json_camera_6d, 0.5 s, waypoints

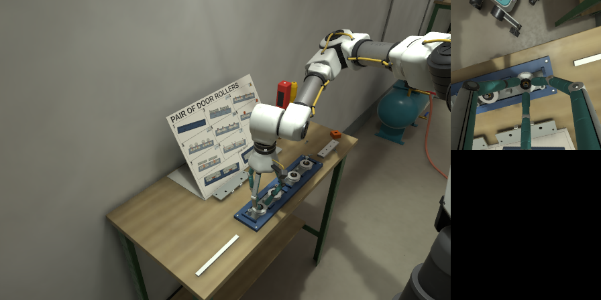R 108 159 1030, 1 81 59, -100 4 -3, 22, tips 0 -18 199, 15 9 199, -16 9 200. Base. Camera 801, -1 -80 -60
{"arm": {"position": [0.108, 0.159, 1.030], "rotation": [0.044, 0.592, -0.805, -0.999, 0.035, -0.028], "gripper": 0.022, "thumb": [0.000, -0.018, 0.199], "index": [0.015, 0.009, 0.199], "middle": [-0.016, 0.009, 0.200]}, "base": [0.000, 0.000, 0.000]}

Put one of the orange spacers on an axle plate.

{"arm": {"position": [0.106, 0.145, 1.019], "rotation": [0.043, 0.593, -0.804, -0.999, 0.035, -0.028], "gripper": 0.052, "thumb": [0.000, -0.035, 0.199], "index": [0.030, 0.017, 0.199], "middle": [-0.030, 0.018, 0.200]}, "base": [0.000, 0.000, 0.000]}
